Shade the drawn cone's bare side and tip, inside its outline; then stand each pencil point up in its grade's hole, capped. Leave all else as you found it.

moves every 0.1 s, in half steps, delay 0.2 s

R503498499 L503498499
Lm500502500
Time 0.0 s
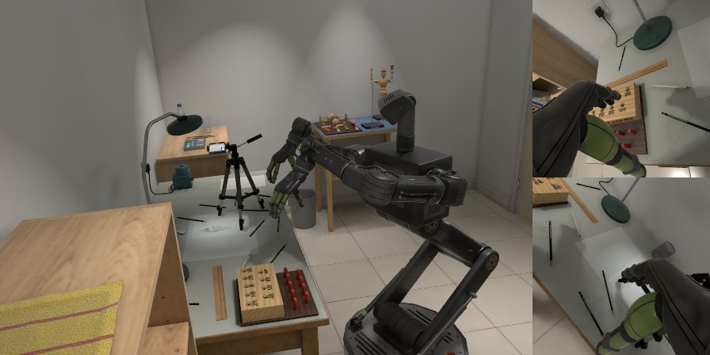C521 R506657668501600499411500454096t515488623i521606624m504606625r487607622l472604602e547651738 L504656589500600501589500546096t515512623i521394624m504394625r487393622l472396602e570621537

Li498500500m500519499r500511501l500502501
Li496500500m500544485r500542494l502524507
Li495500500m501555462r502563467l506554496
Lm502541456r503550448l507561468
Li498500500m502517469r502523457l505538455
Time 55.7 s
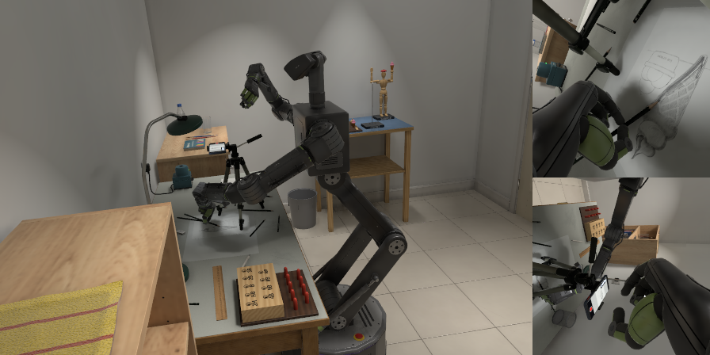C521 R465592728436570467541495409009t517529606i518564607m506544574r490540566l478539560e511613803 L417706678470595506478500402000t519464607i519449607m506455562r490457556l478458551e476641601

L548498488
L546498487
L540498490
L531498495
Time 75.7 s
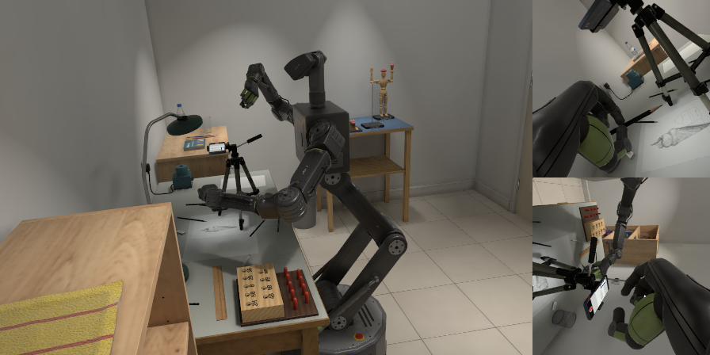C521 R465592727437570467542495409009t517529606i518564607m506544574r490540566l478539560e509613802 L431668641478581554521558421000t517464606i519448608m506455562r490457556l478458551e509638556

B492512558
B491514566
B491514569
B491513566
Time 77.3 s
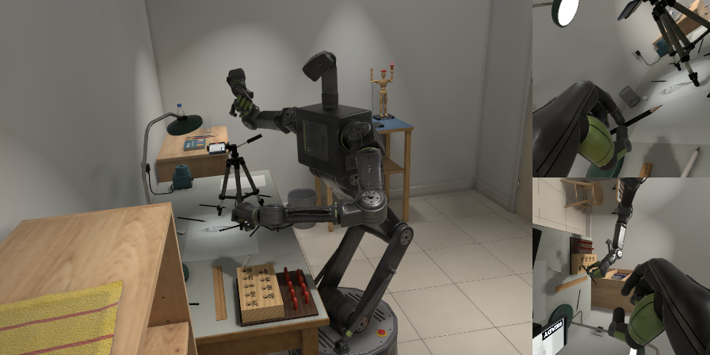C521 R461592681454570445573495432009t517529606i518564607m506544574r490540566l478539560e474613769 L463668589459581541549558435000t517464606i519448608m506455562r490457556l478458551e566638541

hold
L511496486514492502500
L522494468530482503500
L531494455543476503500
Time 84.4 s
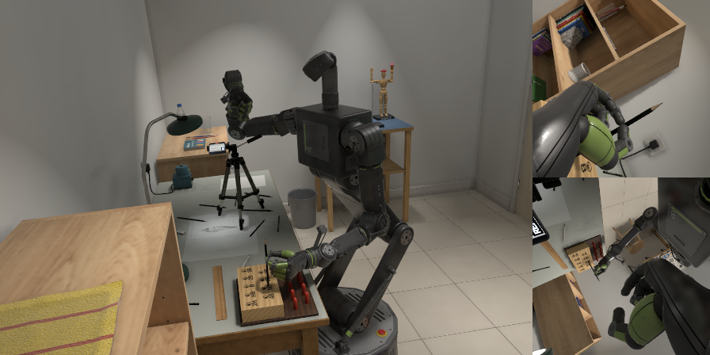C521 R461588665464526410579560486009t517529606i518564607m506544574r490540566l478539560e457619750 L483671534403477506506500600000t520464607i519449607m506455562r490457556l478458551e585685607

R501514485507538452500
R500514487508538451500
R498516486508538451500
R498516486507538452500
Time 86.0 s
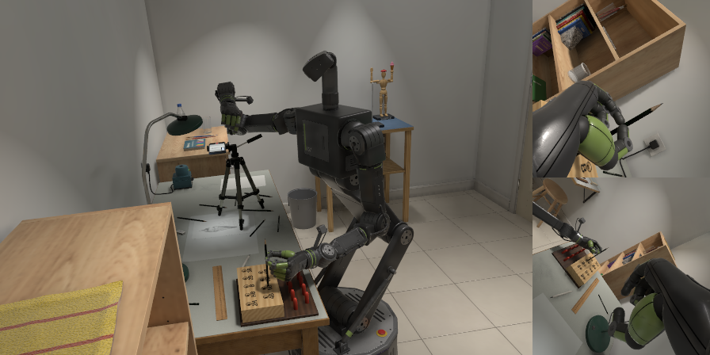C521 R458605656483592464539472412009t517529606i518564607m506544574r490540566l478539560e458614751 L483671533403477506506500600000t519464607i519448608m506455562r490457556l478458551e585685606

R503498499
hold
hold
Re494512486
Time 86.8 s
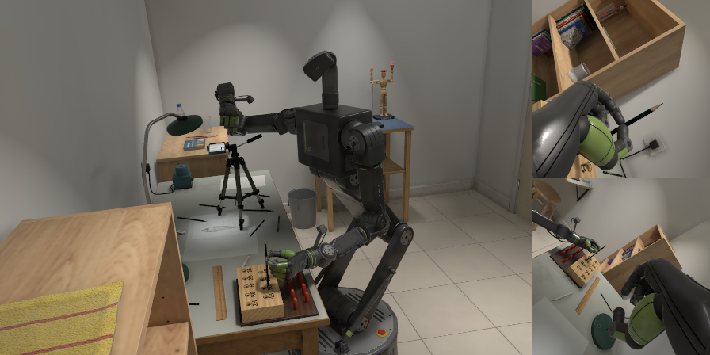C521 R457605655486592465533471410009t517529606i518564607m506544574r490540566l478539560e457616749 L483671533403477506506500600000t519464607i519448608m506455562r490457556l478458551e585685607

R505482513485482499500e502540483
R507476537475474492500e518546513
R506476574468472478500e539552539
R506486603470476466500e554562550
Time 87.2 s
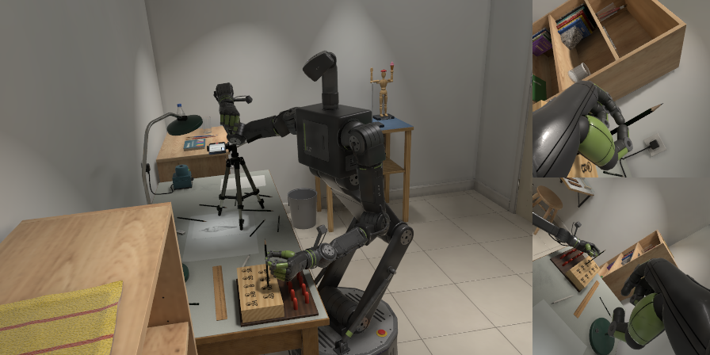C521 R458603657491590457540464416009t517529606i518564607m506544574r490540566l478539560e457627745 L483671533403477506506500600000t519464607i519448608m506455562r490457556l478458551e585685607

R508504617478486458500e564562551
R510518618489494455500
R513528611495500455500
R518536606498502459500e574560527
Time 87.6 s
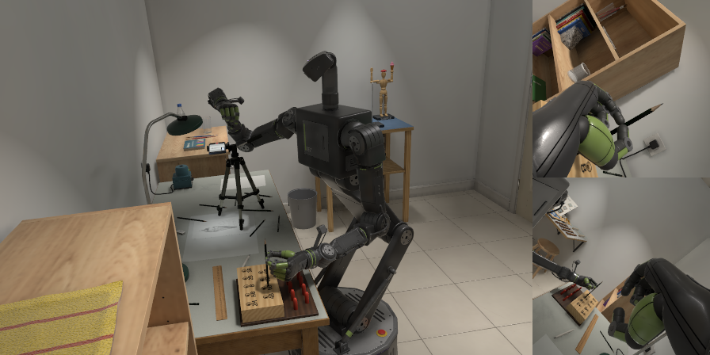C521 R460602679519577440537437431009t517529606i518564607m506544574r490540566l478539560e470641755 L483671534403477506506500600000t519464607i519448608m506455562r490457556l478458551e585685606

R523546604498506459500e581560521
R528554604499510455500e589562514
R536566595504518451500e601562511
R543574581512524448500
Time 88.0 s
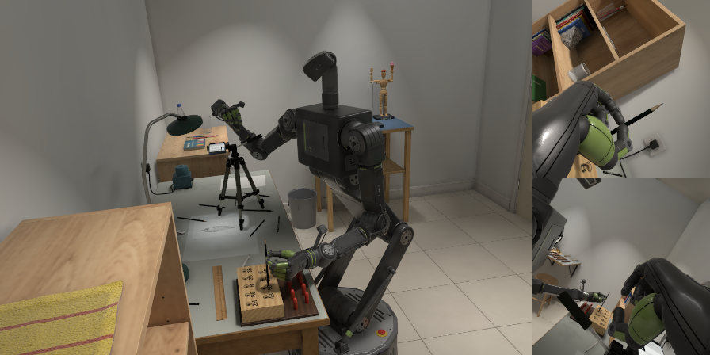C521 R464611703539565435511426434009t517529606i518564607m506544574r490540566l478539560e488655758 L483671534403477506506500600000t519464607i519448608m506455562r490457556l478458551e585685607

R549576559519530447500
R551574538525532448500e632516521 Lt498490494
R549568519530532452500e633494528
R545562508532532456500e621484521
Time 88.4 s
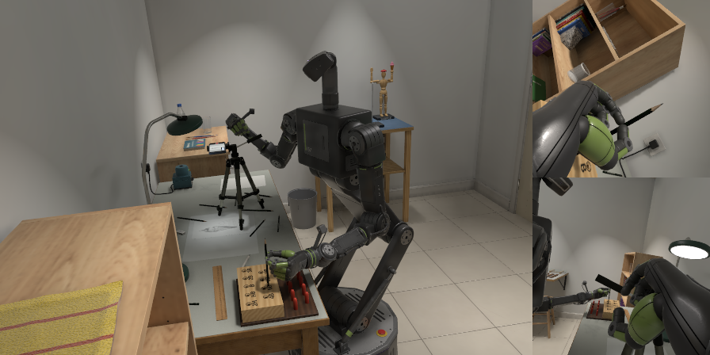C521 R474627719548553430469436430009t517529606i518564607m506544574r490540566l478539560e515664761 L483671534403477506506500600000t519464607i519448608m506455562r490457556l478458551e585685606

R540554499531530459500e611472518
R533544491527526466500e593466514
R525534490521520475500e566476505 L499500497
R517524493516514481500
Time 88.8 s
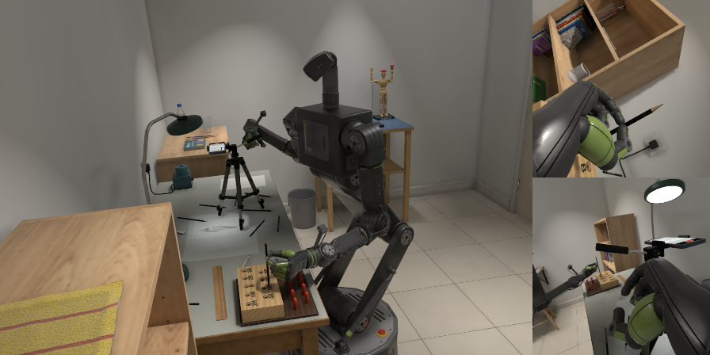C521 R484640721549552430436467431009t517529606i518564607m506544574r490540566l478539560e539659764 L484671534403477506506500600000t518464607i519448608m506455562r490457556l478458551e585685607

R507510495
R500502496504502497500
hold
R499498497
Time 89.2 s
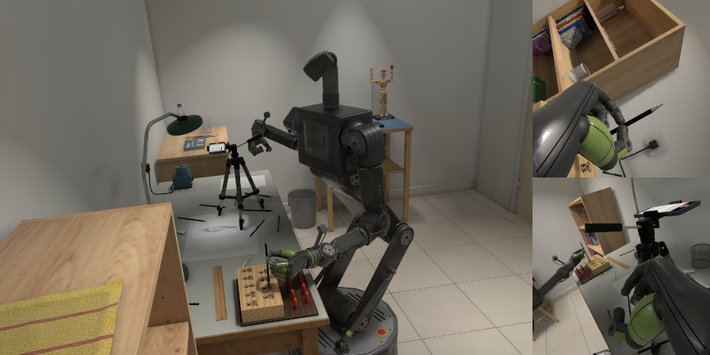C521 R487644720549553431427482434009t517529606i518564607m506544574r490540566l478539560e545657764 L484671534403477506506500600000t518464607i519448608m506455562r490457556l478458551e585685606

hold
hold
R497498496
hold
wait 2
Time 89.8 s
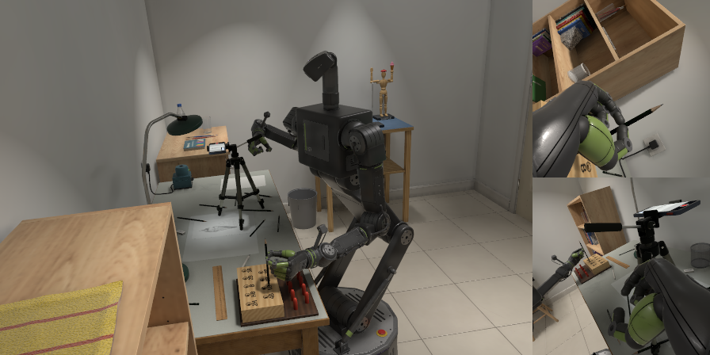C521 R487644720549553431427482434009t517529606i518564607m506544574r490540566l478539560e545657765 L484671534403477506506500600000t518464607i519448608m506455562r490457556l478458551e585685606

L499494497
L498490499
L499492502
L499498506
hold
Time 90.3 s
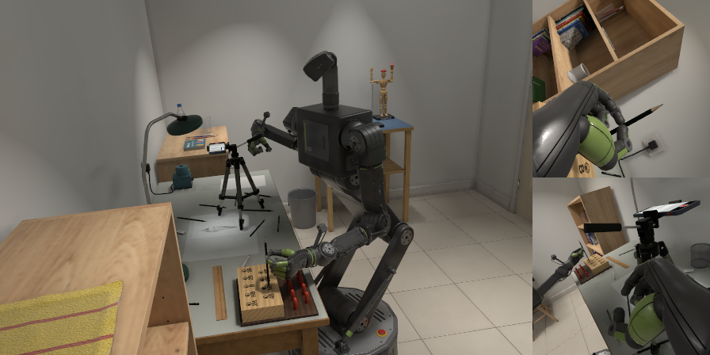C521 R487644720549553431427482434009t517529606i518564607m506544574r490540566l478539560e544657765 L483669534403477506506500600000t518464607i519448608m506455562r490457556l478458551e585685606

hold
hold
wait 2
L497502496
L495502496
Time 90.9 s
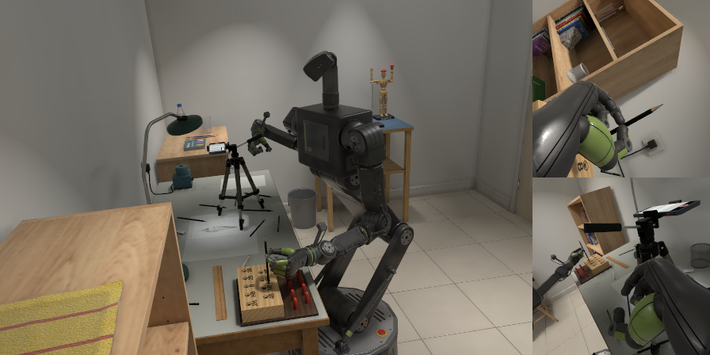C521 R487644720549553431427482434009t517529606i518564607m506544574r490540566l478539560e544657765 L483669535403477506506500600000t518464607i519448608m506455562r490457556l478458551e586685606

hold
Lt497490494i503512490
hold
hold
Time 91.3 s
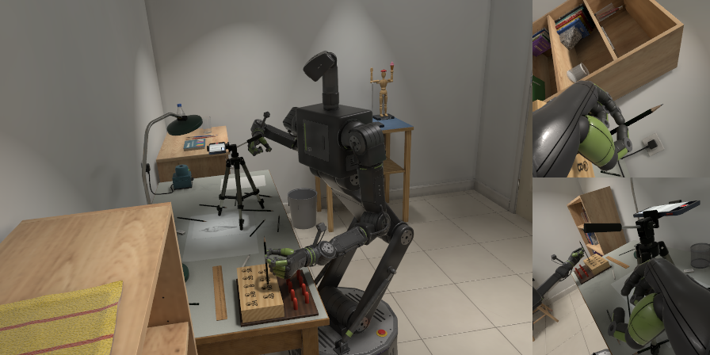C521 R487644720549553431427482434009t517529606i518564607m506544574r490540566l478539560e545657765 L483669534403477506506500600000t518464607i519448608m506455562r490457556l478458551e585685606

L501502498
L502506501
L502508501
L501510498
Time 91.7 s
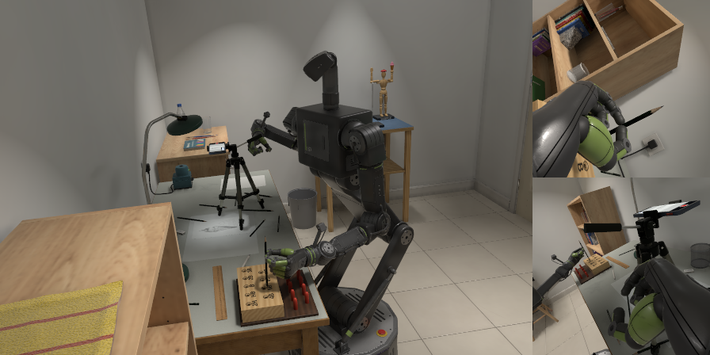C521 R487644720549553431427482434009t517529606i518564607m506544574r490540566l478539560e545657765 L483670535403477506506500600000t517464606i519448608m506455562r490457556l478458551e585685607

L502512496
L499500497
hold
hold
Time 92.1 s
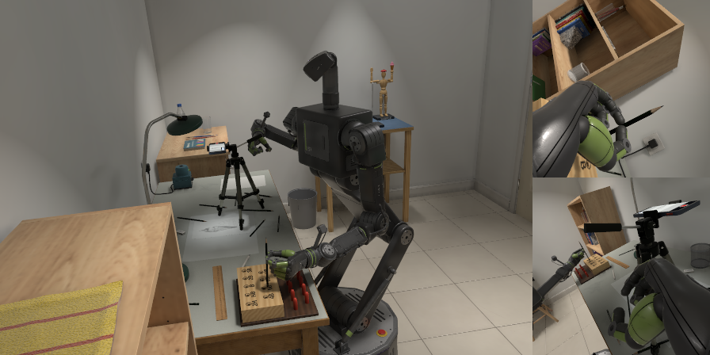C521 R487644720549553431427482434009t517529606i518564607m506544574r490540566l478539560e545657765 L483671535403477506506500600000t516464606i519448608m506455562r490457556l478458551e584685608

hold
Lt500490495
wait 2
L499496497
L499490497
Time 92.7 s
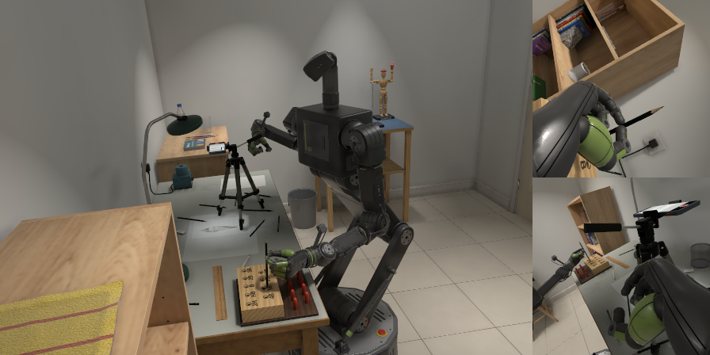C521 R487644720549553431427482434009t517529606i518564607m506544574r490540566l478539560e545657765 L483671535403477506506500600000t516464606i519448608m506455562r490457556l478458551e585685608

L503492499
L508496502
L508500502
hold
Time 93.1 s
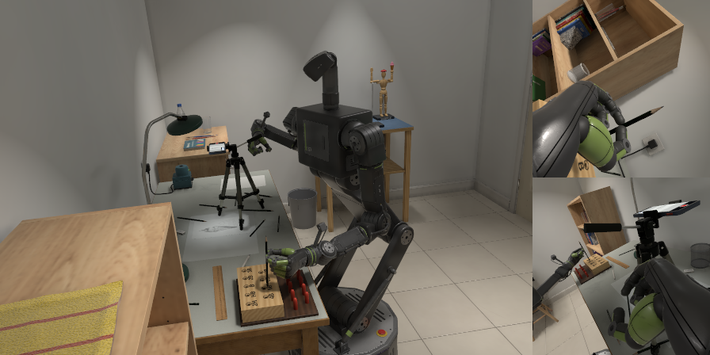C521 R487644720549553431427482434009t517529606i518564607m506544574r490540566l478539560e544657765 L484669535403477506506500600000t516464606i519448608m506455562r490457556l478458551e586685607

hold
L499500497
L499502497
L499506497
L499510497
L499510497
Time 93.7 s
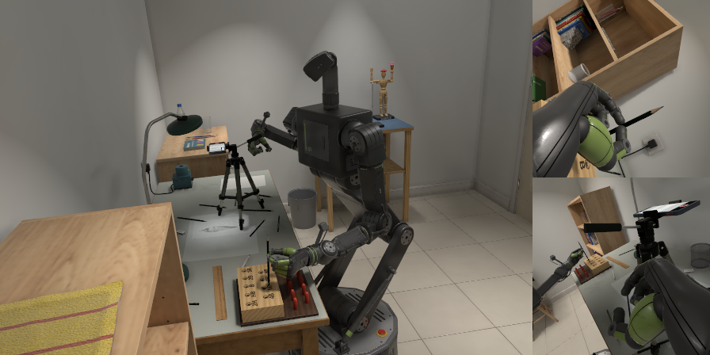C521 R487644720549553431427482434009t517529606i518564607m506544574r490540566l478539560e544657765 L485670535403477506506500600000t516464606i519448608m506455562r490457556l478458551e586685608

L499510497
L499500497
hold
hold
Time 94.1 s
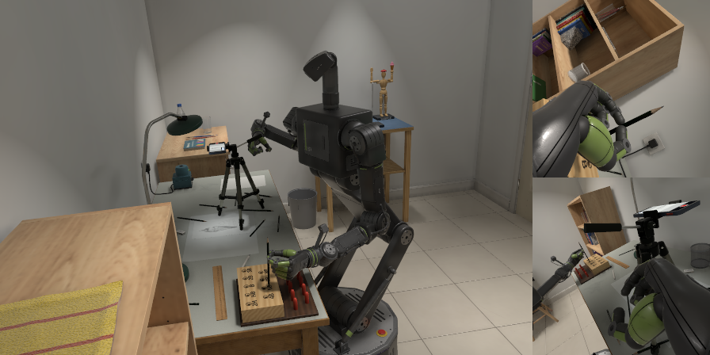C521 R487644720549553431427482434009t517529606i518564607m506544574r490540566l478539560e545657765 L485671535403477506506501600000t517464606i519448608m506455562r490457556l478458551e585685608

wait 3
Lt501490496
L499494497
L499490497
L499492493
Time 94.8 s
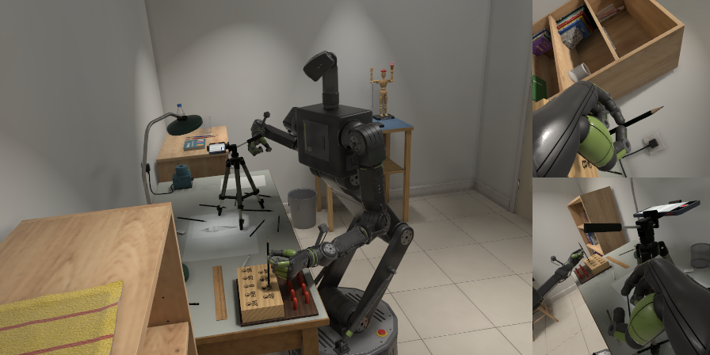C521 R487644720549553431427482434009t517529606i518564607m506544574r490540566l478539560e545657765 L485671535403477506506500600000t517464606i519448608m506455562r490457556l478458551e586685608

L498498490
L499500493
hold
hold
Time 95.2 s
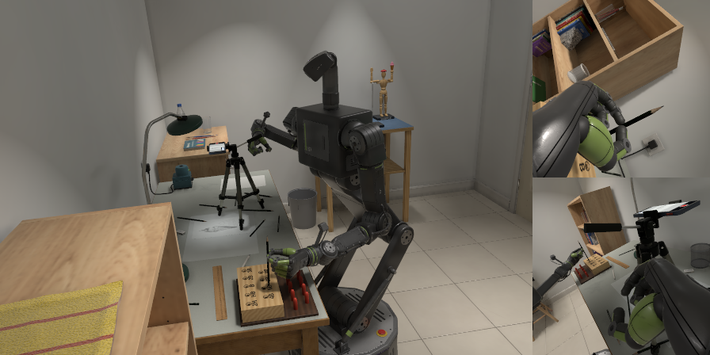C521 R487644720549553431427482434009t517529606i518564607m506544574r490540566l478539560e545657765 L484669534403477506506500600000t517464606i519448608m506455562r490457556l478458551e586685606

hold
L499504497
L499510497
L499510497
L499510497
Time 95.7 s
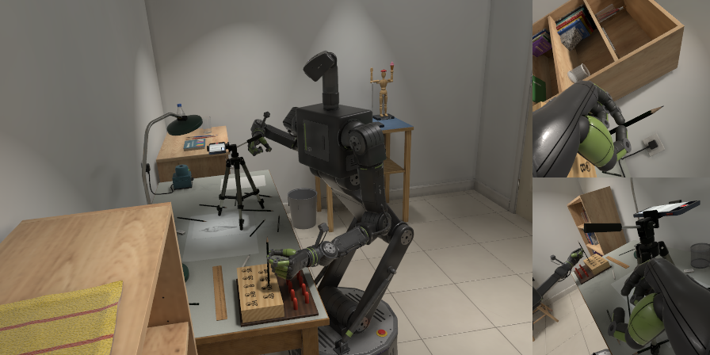C521 R487644720549553431427482434009t517529606i518564607m506544574r490540566l478539560e544657765 L484670534403477506506500600000t517464606i519448608m506455562r490457556l478458551e586685607

L499510497
L499500497
hold
hold
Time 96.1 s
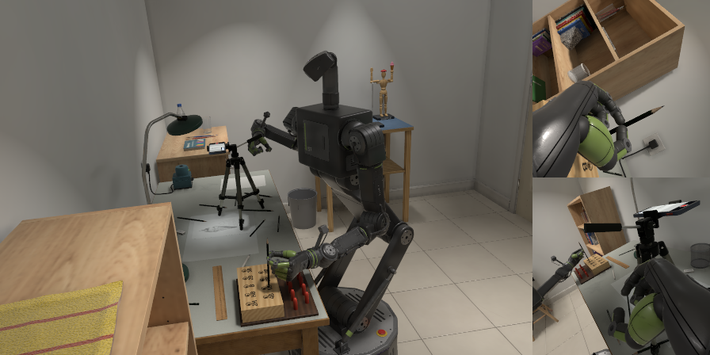C521 R487644720549553431427482434009t517529606i518564607m506544574r490540566l478539560e544657765 L484671534403477506506501600000t517464606i519448608m506455562r490457556l478458551e585685608

hold
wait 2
L499494497
L498488499
L497492507
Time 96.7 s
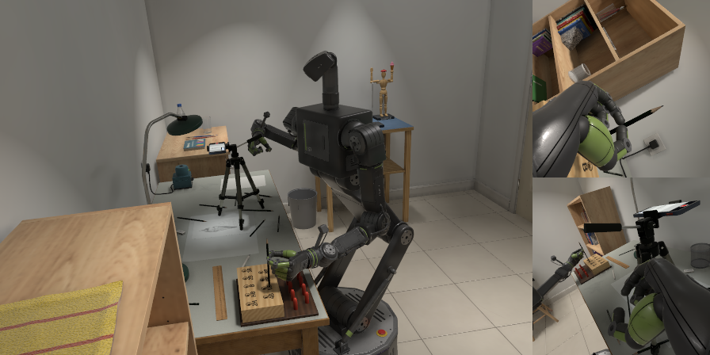C521 R487644720549553431427482434009t517529606i518564607m506544574r490540566l478539560e545657765 L484671534403477506506500600000t517464606i519448608m506455562r490457556l478458551e585685607

L497498512
L497500510
hold
hold
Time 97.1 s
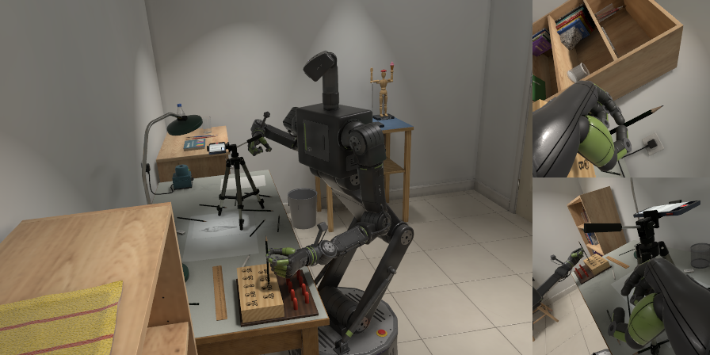C521 R487644720549553431427482434009t517529606i518564607m506544574r490540566l478539560e544657765 L484669536403477506506500600000t517464606i519448608m506455562r490457556l478458551e586685608

hold
L500504496
L500508496
L500510496
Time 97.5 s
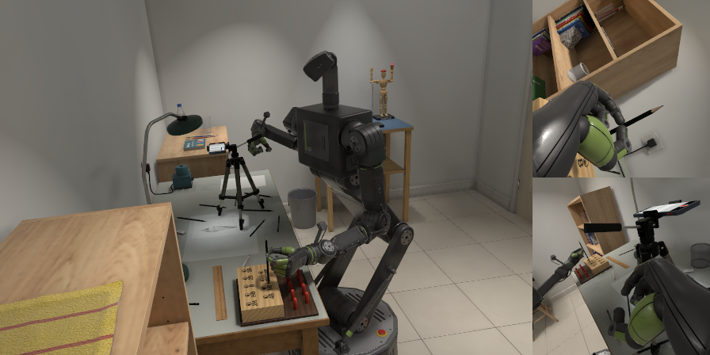C521 R487644720549553431427482434009t517529606i518564607m506544574r490540566l478539560e544657765 L484669536403477506506500600000t517464606i519448608m506455562r490457556l478458551e586685608

L499512497
L499512497
L499500497
hold
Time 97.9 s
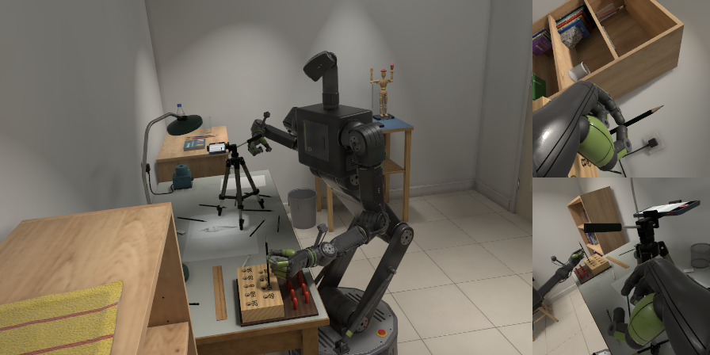C521 R487644720549553431427482434009t517529606i518564607m506544574r490540566l478539560e544657765 L484671536403476506506501600000t518464606i519448608m506455562r490457556l478458551e584685610

hold
hold
hold
hold
L501494498
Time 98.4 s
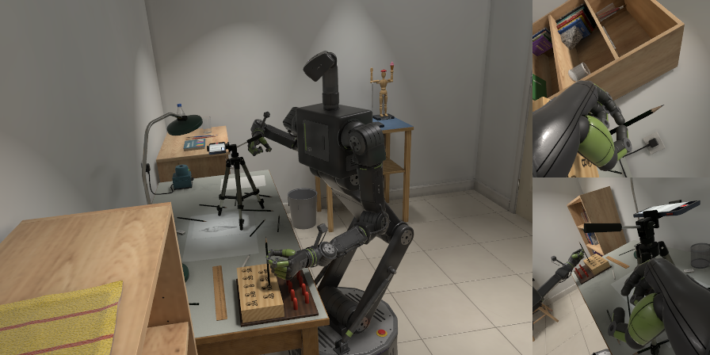C521 R487644720549553431427482434009t517529606i518564607m506544574r490540566l478539560e545657765 L484671536403477506506500600000t518464606i519448608m506455562r490457556l478458551e585685609

L500488496
L498492486
L496498476
L496500480
hold
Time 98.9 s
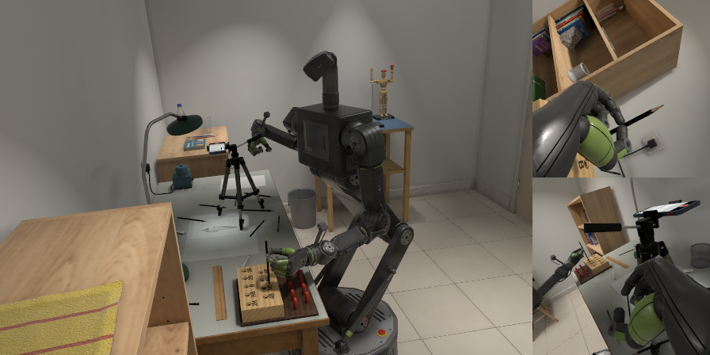C521 R487644720549553431427482434009t517529606i518564607m506544574r490540566l478539560e545657765 L484669534403477506506500600000t518464606i519448608m506455562r490457556l478458551e585685606

hold
hold
L499504497
L499508497
L499510497
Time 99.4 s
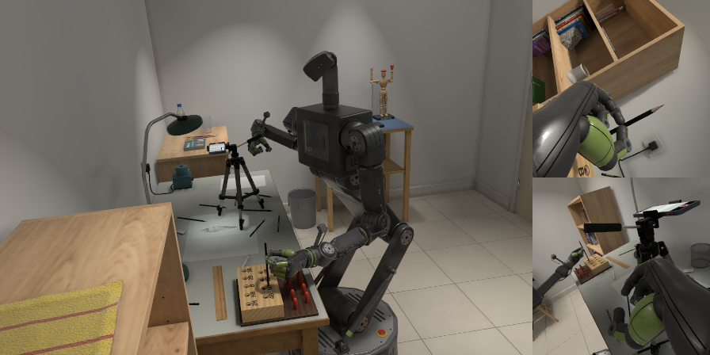C521 R487644720549553431427482434009t517529606i518564607m506544574r490540566l478539560e544657765 L483669533403477506506500600000t518464606i519448608m506455562r490457556l478458551e585685605

L499512497
L499512497
L499500497
hold
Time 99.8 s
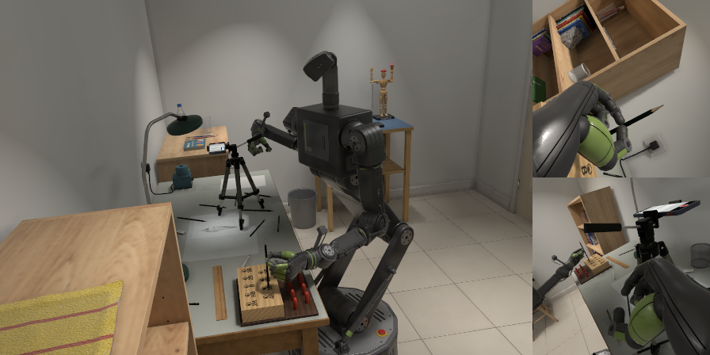C521 R487644720549553431427482434009t517529606i518564607m506544574r490540566l478539560e544657765 L483671533403476506506501600000t518464606i519448608m506455562r490457556l478458551e583685607

hold
hold
L501500498
hold
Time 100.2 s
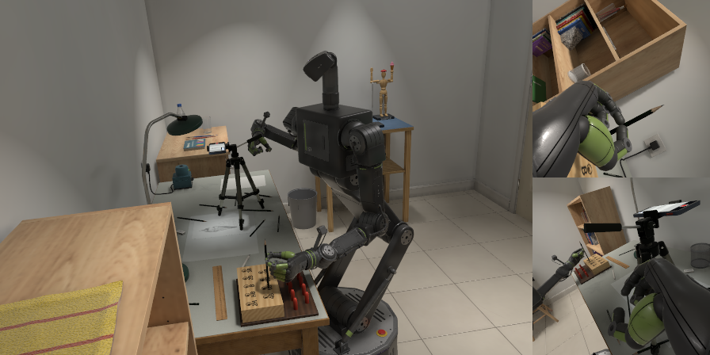C521 R487644720549553431427482434009t517529606i518564607m506544574r490540566l478539560e545657765 L483671532403477506506500600000t518464606i519448608m506455562r490457556l478458551e583685606

hold
L499494497
L498490499
L499492506
L500498509
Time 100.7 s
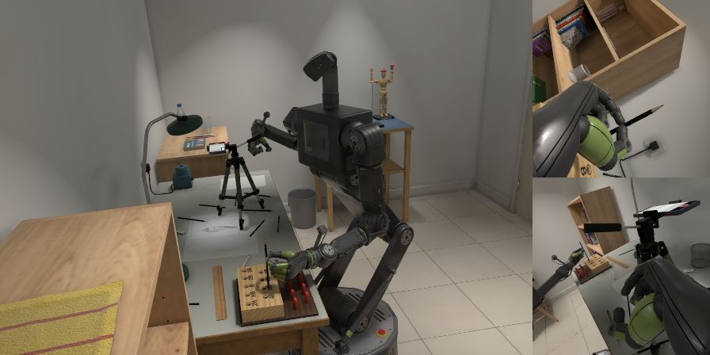C521 R487644720549553431427482434009t517529606i518564607m506544574r490540566l478539560e545657765 L483670532403477506506500600000t518464606i519448608m506455562r490457556l478458551e584685606

L499500506
hold
hold
hold
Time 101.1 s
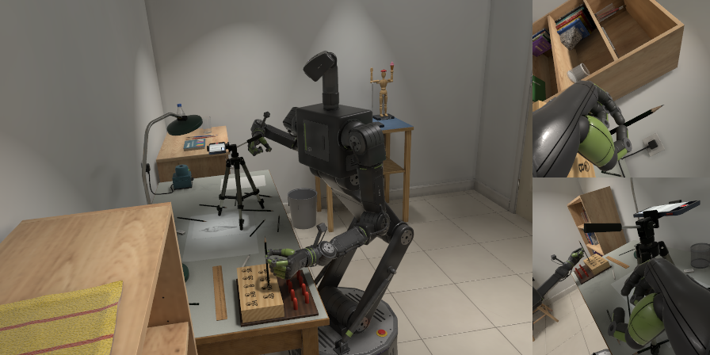C521 R487644720549553431427482434009t517529606i518564607m506544574r490540566l478539560e544657765 L483670534403477506506500600000t518464606i519448608m506455562r490457556l478458551e585685607

L499502497
L499508497
L499510497
L499512497
L501510498
L499500497
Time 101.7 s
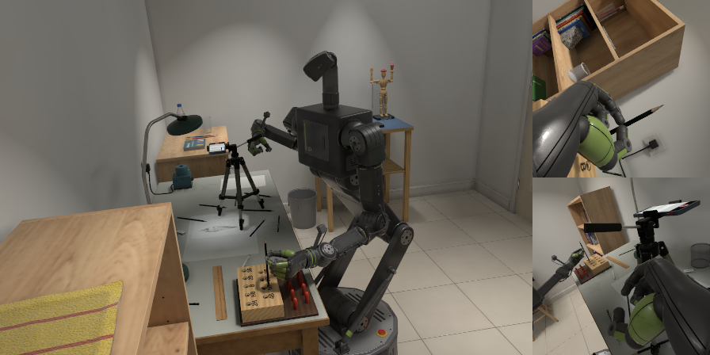C521 R487644720549553431427482434009t517529606i518564607m506544574r490540566l478539560e544657765 L483671534403477506506500600000t518464606i519448608m506455562r490457556l478458551e584685608

hold
hold
L501500498
hold
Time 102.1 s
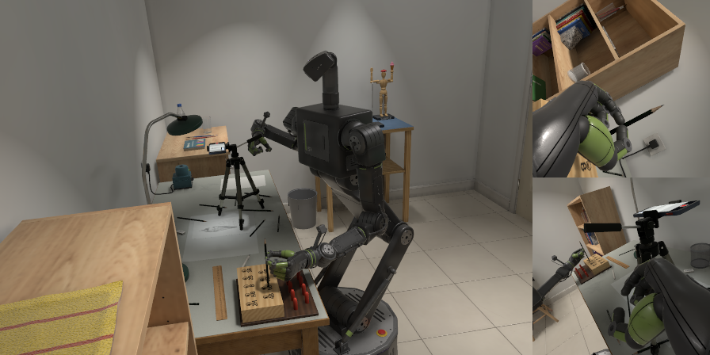C521 R487644720549553431427482434009t517529606i518564607m506544574r490540566l478539560e545657765 L483671534403477506506500600000t518464606i519448608m506455562r490457556l478458551e583685608

hold
L499494497
L500490500
L499492506
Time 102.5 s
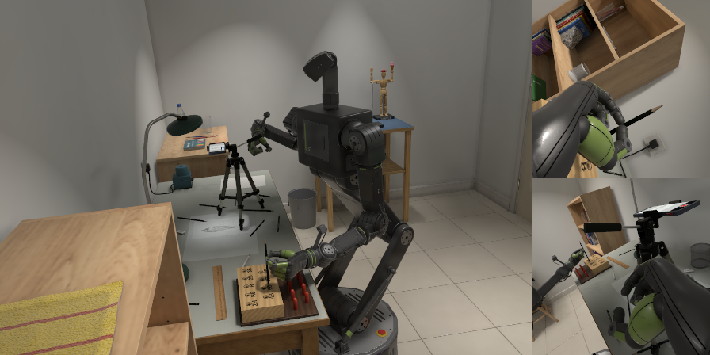C521 R487644720549553431427482434009t517529606i518564607m506544574r490540566l478539560e545657765 L483671534403477506506500600000t518464606i519448608m506455562r490457556l478458551e584685608

L498498513
L500500509
hold
hold
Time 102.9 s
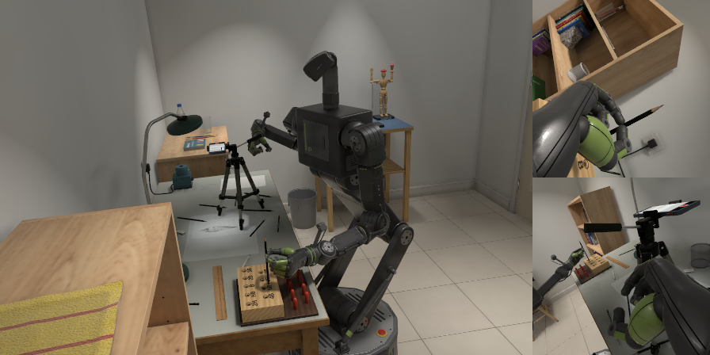C521 R487644720549553431427482434009t517529606i518564607m506544574r490540566l478539560e544657765 L483669536403477506506500600000t518464606i519448608m506455562r490457556l478458551e585685609

hold
L499504497
L496508498503500499500
L496510498
L499510497
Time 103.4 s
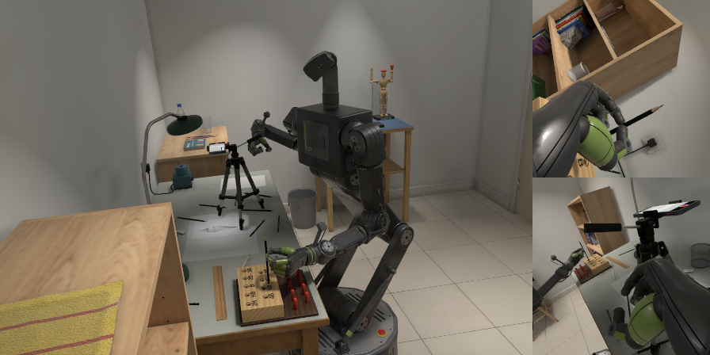C521 R487644720549553431427482434009t517529606i518564607m506544574r490540566l478539560e544657765 L483670536403477506506500600000t518464606i519448608m506455562r490457556l478458551e585685609

L499510497
L499500497
Lt500491497i503513489
hold
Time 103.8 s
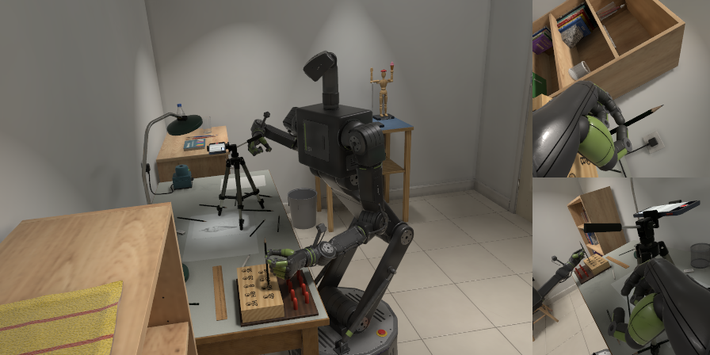C521 R487644720549553431427482434009t517529606i518564607m506544574r490540566l478539560e545657765 L483671536403477506506500600000t518464606i519448608m506455562r490457556l478458551e584685609

hold
hold
hold
L501494498
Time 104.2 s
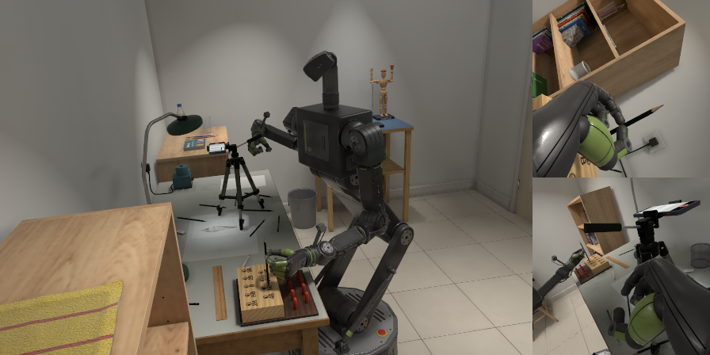C521 R487644720549553431427482434009t517529606i518564607m506544574r490540566l478539560e545657765 L483671536403477505506499600000t518464607i519448608m506455562r490457556l478458551e584685609

L500488496
L498492486
L495498478
L496500480
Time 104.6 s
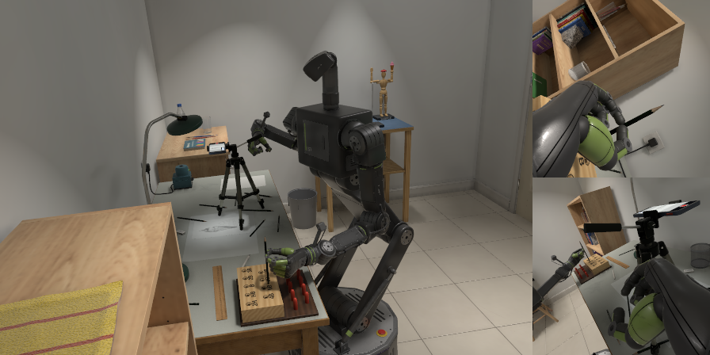C521 R487644720549553431427482434009t517529606i518564607m506544574r490540566l478539560e544657765 L483669536403477505506499600000t518464607i519448608m506455562r490457556l478458551e585685607

hold
hold
hold
hold
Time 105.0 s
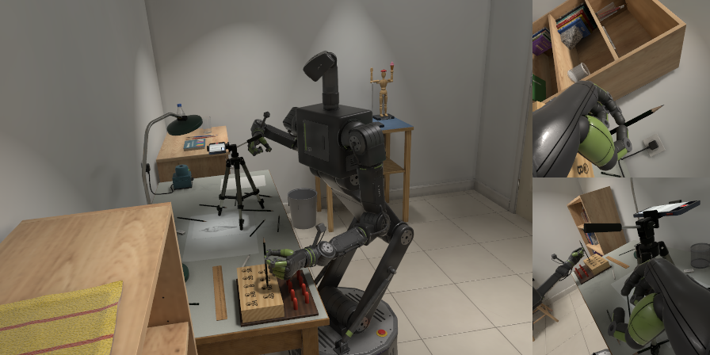C521 R487644720549553431427482434009t517529606i518564607m506544574r490540566l478539560e544657765 L483669533403477505506499600000t518464607i519448608m506455562r490457556l478458551e584685605

L498502499
L498506499500498500500
L498510499
L498510499
L498510499
L498512499
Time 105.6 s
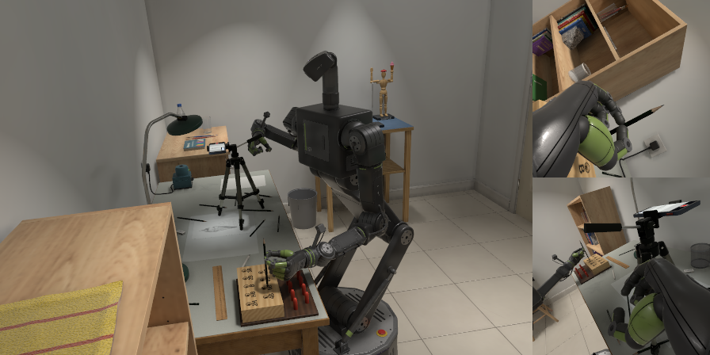C521 R487644720549553431427482434009t517529606i518564607m506544574r490540566l478539560e545657765 L482671533403477505505499600000t518464607i519448608m506455562r490457556l478458551e583685607

L499500497
hold
hold
hold
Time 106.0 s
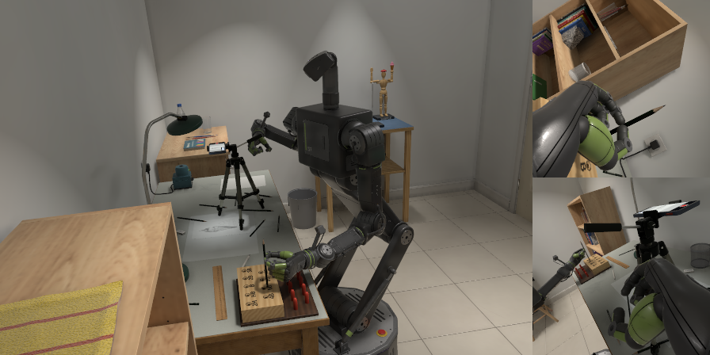C521 R487644720549553431427482434009t517529606i518564607m506544574r490540566l478539560e545657765 L482671534403477505505500600000t518464607i519449608m506455562r490457556l478458551e582685608

L501500498
hold
R495492497500500504500
R483476498495496520500
R470458499492492536500
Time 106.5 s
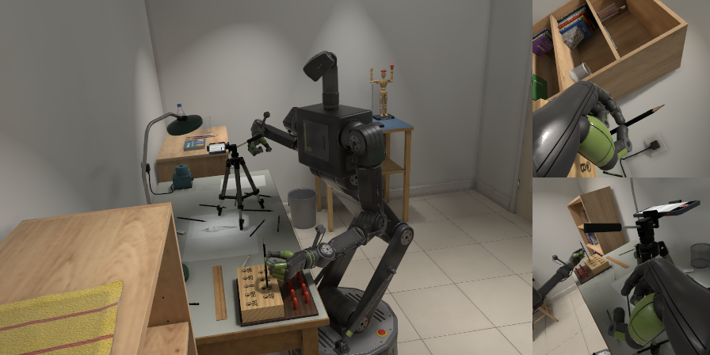C521 R487644720549553431427482434009t517529606i518564607m506544574r490540566l478539560e544657765 L482671533403477505505500600000t518464607i519449608m506455562r490457556l478458551e583685608

R460444496492488549500
R454434494493484556500
R455432487494480559500
R459430483496478560500
